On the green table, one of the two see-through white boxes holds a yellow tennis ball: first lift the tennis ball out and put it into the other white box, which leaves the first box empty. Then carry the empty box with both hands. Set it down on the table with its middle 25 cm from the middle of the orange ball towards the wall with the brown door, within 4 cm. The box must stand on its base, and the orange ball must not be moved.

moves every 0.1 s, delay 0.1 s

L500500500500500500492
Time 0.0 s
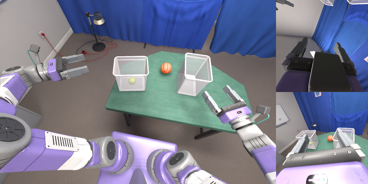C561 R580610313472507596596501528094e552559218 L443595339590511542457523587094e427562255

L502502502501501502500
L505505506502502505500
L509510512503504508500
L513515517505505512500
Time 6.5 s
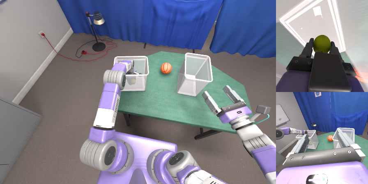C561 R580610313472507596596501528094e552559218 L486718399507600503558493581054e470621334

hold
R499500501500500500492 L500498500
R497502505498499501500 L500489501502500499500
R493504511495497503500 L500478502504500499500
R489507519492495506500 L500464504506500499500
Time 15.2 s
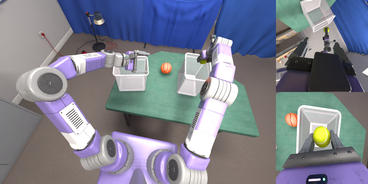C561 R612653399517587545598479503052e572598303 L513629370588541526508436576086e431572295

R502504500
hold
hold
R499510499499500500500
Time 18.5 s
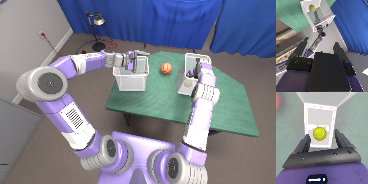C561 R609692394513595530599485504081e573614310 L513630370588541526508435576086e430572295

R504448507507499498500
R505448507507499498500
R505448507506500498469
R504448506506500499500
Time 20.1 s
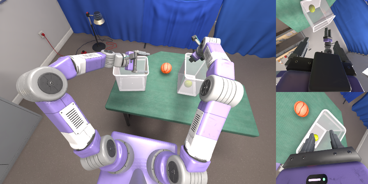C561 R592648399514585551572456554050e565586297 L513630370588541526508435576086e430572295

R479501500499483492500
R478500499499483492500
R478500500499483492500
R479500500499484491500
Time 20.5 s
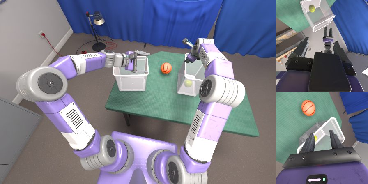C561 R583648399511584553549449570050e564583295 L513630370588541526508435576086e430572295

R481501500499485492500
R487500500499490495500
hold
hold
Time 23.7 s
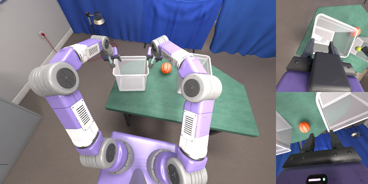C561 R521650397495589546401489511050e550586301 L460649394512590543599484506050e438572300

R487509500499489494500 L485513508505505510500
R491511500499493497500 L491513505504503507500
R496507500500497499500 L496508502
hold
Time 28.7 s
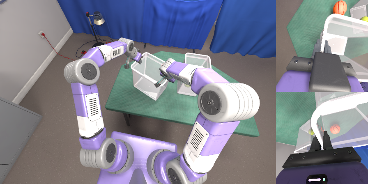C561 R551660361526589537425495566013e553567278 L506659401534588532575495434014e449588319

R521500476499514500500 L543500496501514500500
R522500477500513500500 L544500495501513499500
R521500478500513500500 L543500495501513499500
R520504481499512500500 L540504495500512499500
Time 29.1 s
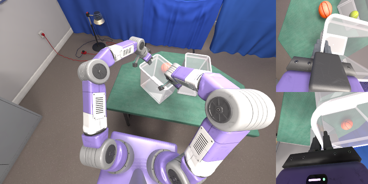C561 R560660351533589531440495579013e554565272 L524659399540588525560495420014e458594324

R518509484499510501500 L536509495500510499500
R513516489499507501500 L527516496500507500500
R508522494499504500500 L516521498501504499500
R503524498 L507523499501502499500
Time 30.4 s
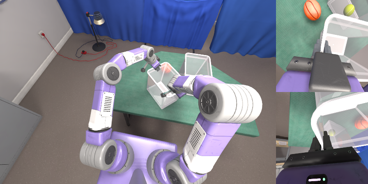C561 R567675345536589527449495586013e552567278 L536674397543588520550495414013e465604329

hold
hold
hold
R500500500
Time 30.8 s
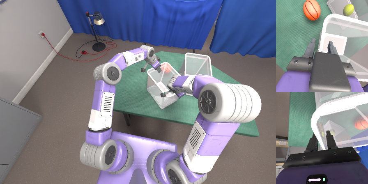C561 R567675345536589527449495586045e552567279 L537674397543588520550495414049e465604329

hold
hold
R500495499 L498495500
R498486498 L497487499
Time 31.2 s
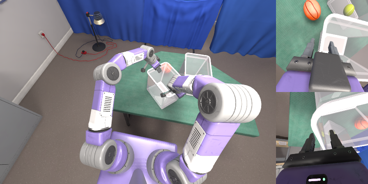C561 R567674345536589527449495586050e552567278 L536674397543588520551495414049e465603329

R495474496 L494474497
R493462494 L491462495
R492456489 L488456490
R493455480 L485456483
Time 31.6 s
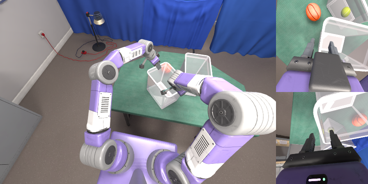C561 R564659342536589527449495586050e556563267 L533659395543588520551495414049e461595325

R494459473499500500540 L482458478500500500540
R495463469499500500540 L482462475500500500540e476472478
R497471473500500500540 L484471477500500500540
R498480480500500500540 L488480483500500500540
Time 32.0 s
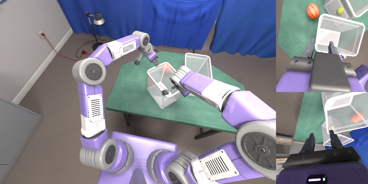C561 R562643330536589527449494586064e564560251 L525643385543588521551496414050e452583316

R499489488499500500530 L494488490499500500540
R500495495 L498495497499500500529
hold
hold
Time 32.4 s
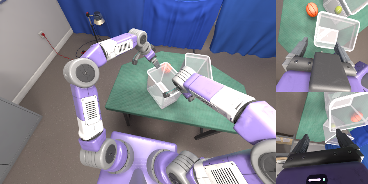C561 R561640327536590527449495586094e565560246 L523640382543588520551495414094e450581313

hold
hold
hold
hold
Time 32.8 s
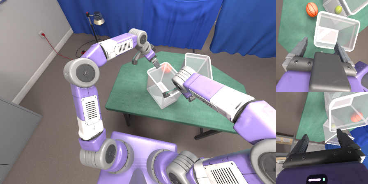C561 R561640327536590526449495586094e565560247 L523640382543588520551495414094e450581313

hold
hold
hold
hold
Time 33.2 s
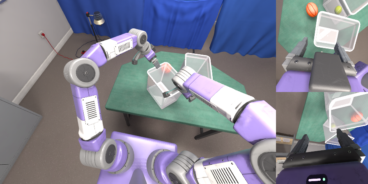C561 R561640327536590526449495586094e565560247 L523640382543588520551495414094e450581313

done
